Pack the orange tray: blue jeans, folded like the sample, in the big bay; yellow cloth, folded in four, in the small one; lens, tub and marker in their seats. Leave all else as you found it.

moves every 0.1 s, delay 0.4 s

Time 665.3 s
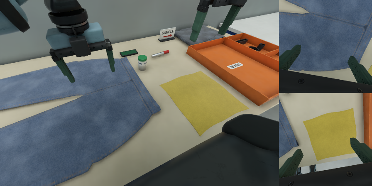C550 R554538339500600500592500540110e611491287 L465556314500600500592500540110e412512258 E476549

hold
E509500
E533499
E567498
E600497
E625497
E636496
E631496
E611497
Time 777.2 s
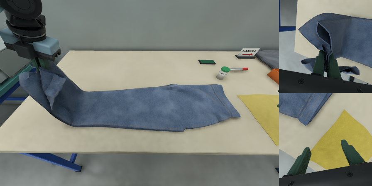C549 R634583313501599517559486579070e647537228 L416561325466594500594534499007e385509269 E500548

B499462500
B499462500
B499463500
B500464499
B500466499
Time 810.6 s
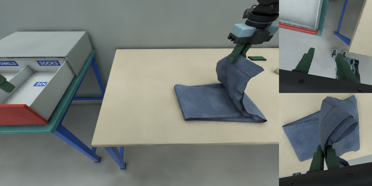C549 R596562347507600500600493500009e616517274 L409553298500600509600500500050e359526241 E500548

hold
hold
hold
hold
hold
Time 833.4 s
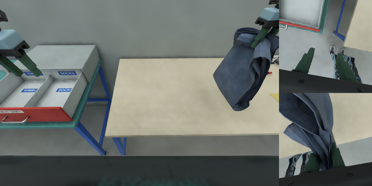C549 R624555361506600500600494501023e609513286 L409558321500600509600500500050e369503249 E500548

B500488500
B500486500
B500483500
B501481500
B501479501
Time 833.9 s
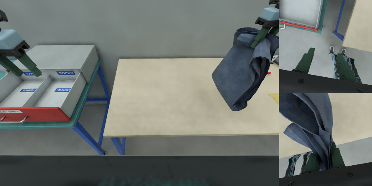C549 R624555361506600500600494501023e609513286 L409558321500600509600500500050e369503249 E500548

B500477501
B500475500
B500473500
B501470500
B501469501
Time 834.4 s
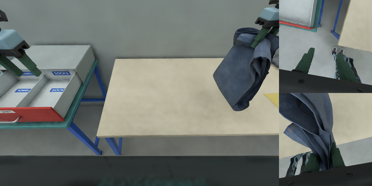C549 R625555361506600500600494501023e609513286 L409558321500600509600500500050e369503249 E500548

B501467501
B500466500
B500465500
B500464500
B501462501
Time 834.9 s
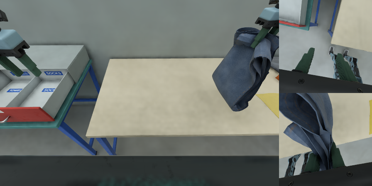C549 R625555361506600500600494501023e609513286 L409558321500600509600500500050e369503249 E500548

B501461501
B501461501
B500461500
B500460500
B501459500
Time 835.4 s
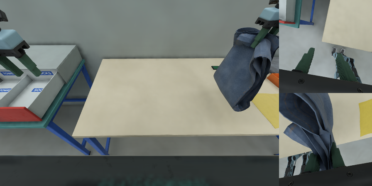C549 R624555361506600500600494501023e609513286 L409558321500600509600500500050e369503249 E500548

B501459501
B501459501
B500460500
B500460500
B501461501
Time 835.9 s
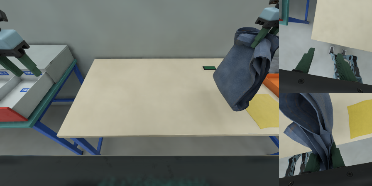C549 R625555361506600500600494501023e609513286 L409558321500600509600500500050e369503249 E500548

B501461501
B501462500
B500463500
B500465500
B500466501
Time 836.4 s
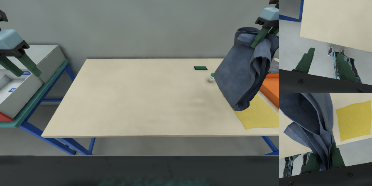C549 R625555361506600500600494501023e609513286 L409558321500600509600500500050e369503249 E500548

B501467501
B501469500
B501471500
B500473500
B500474501
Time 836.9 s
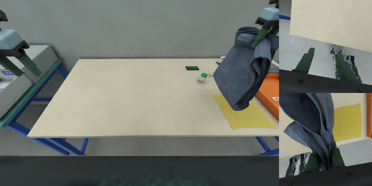C549 R624554361506600500600494501023e609513286 L409558321500600509600500500050e369503249 E500548

B500476500
B500478500
B500481500
B501484501
B501486500
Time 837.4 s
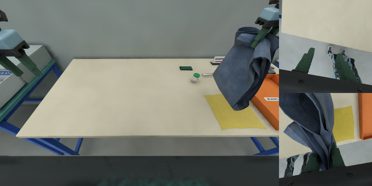C549 R624555361506600500600494501023e609513286 L409558321500600509600500500050e369503249 E500548

B500488500
B500490500
B500493500
B500496500
B500498500
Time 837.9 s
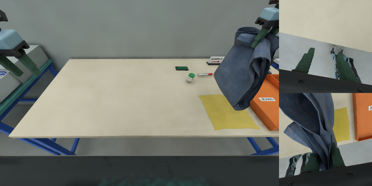C549 R624555361506600500600494501023e609513286 L409558321500600509600500500050e369503249 E500548

B500498500
B501496500
B502494500
B503491500
B503488500
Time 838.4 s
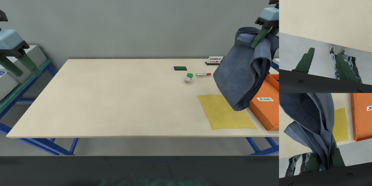C549 R625555361506600500600494501023e610513286 L409558321500600509600500500050e369503249 E500548

B504485501
B505482501
B505480500
B506477500
B506475500
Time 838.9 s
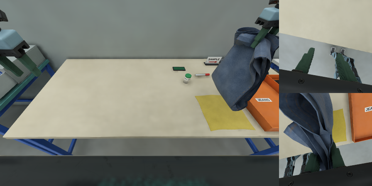C549 R625555361506600500600494501023e610513286 L409558321500600509600500500050e369503249 E500548

B507473501
B508471501
B508469500
B508468500
B509466501
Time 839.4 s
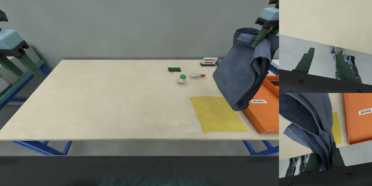C549 R625555361506600500600494501023e609513286 L409558321500600509600500500050e369503249 E500548

B510464501
B510463500
B510462500
B510462501
B511461501
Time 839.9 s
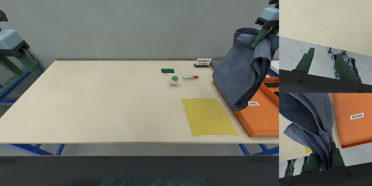C549 R625554361506600500600494501023e610513286 L409558321500600509600500500050e369503249 E500548

B511460501
B511459500
B510459500
B510460501
B511460501
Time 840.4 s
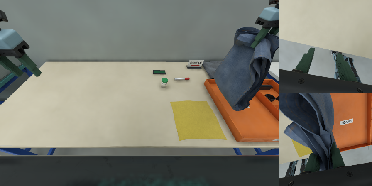C549 R625554361506600500600494501023e610513286 L409558321500600509600500500050e369503249 E500548

B511461501
B510462500
B510462501
B510463501
B509464501
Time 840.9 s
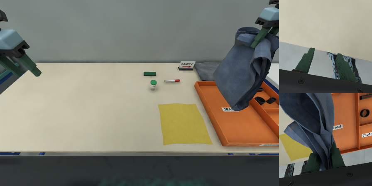C549 R625554361506600500600494501023e609513286 L409558321500600509600500500050e369503249 E500548

B509466500
B509468500
B508470500
B507472501
B507474501
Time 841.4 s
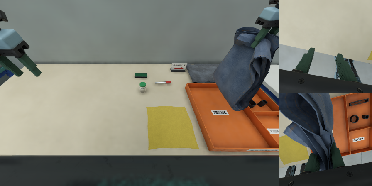C549 R624555361506600500600494501023e609513286 L408558321500600509600500500050e369503249 E500548

B507476500
B506478500
B505480500
B504483500
B504486500
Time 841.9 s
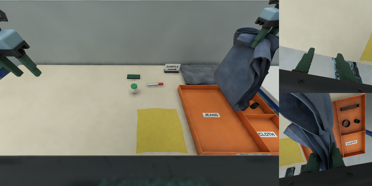C549 R624555361506600500600494501023e609513286 L408558321500600509600500500050e369503249 E500548

B503488501
B502491501
B502494500
hold
hold
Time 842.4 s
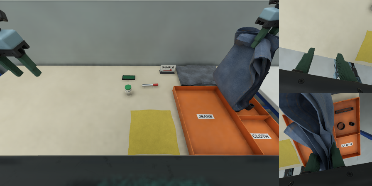C549 R624555361506600500600494501023e609513286 L408558321500600509600500500050e369503249 E500548

hold
hold
hold
hold
hold
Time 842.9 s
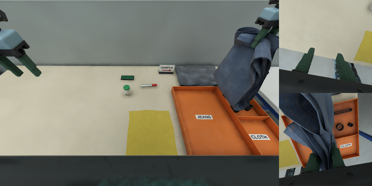C549 R625555361506600500600494501023e609513286 L409558321500600509600500500050e369503249 E500548

hold
hold
E495500
E474502
E443504
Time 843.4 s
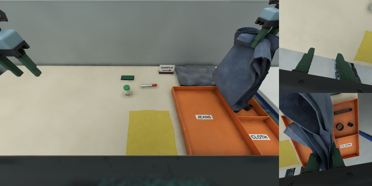C549 R624555361506600500600494501023e609513286 L409558321500600509600500500050e369503249 E500548

E416506
E404507
E415506
E444504
hold
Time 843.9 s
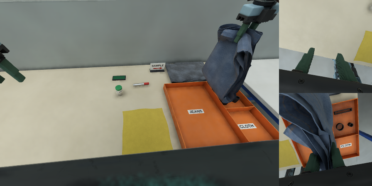C550 R598554382506600501598494520023e597513305 L393558302499600509598500519050e368503225 E489549

hold
hold
hold
hold
hold
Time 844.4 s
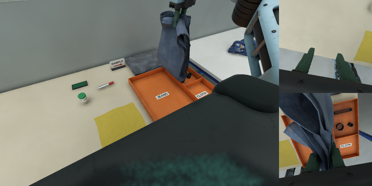C551 R548554404505600503588494548023e570513331 L376558268496600508588500547050e375502186 E472550

hold
hold
hold
hold
hold
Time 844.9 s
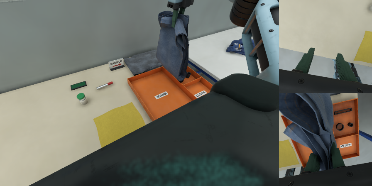C551 R548554405505600503588494548023e570513331 L376558267496600508588500547050e375502186 E472550

hold
hold
hold
hold
hold
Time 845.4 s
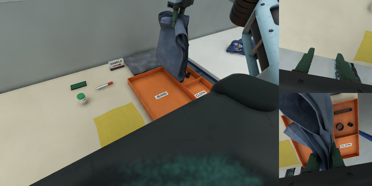C551 R548554405505600503588494548023e570513331 L376558267496600508588500547050e375502186 E472550

hold
hold
hold
R496498499500494500500
R493499498501488500500
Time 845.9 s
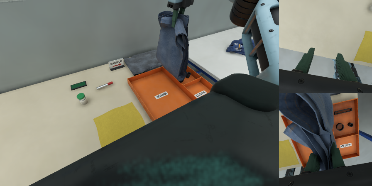C551 R548554405505600503588494548023e570513331 L376558267496600508588500547050e375502186 E472550

R491499497501485499500
R491498497501485500500
R491499498500485500500
R492499498500486500490
R491500497501486500490
R491499497501485500490
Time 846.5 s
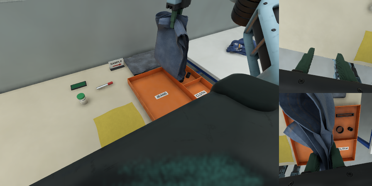C551 R544554404504600505576494565021e571512331 L376558267496600508588500547050e375502186 E472550

R492499497500485500490
R491499498500486500490
R491499498501486500500
R491499498501486499500
R492498497501485500500
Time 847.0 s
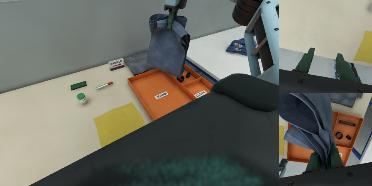C551 R540555403503600506555493583019e571512331 L376558267496600508588500547050e375502186 E472550

R491499497501485500500
R492499498501485500500
R491499498501485499500
R491499498501486500500
R491498497501485500500
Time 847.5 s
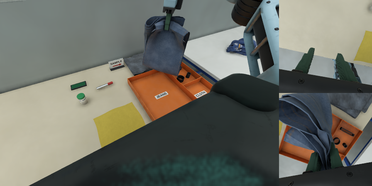C551 R535556402501600508531492595018e571512331 L376558267496600508588500547050e375502186 E472550

R492499497501485500500
R491498498501485500500
R491499498501485500500
R491499497501485500500
R492499497501485499500
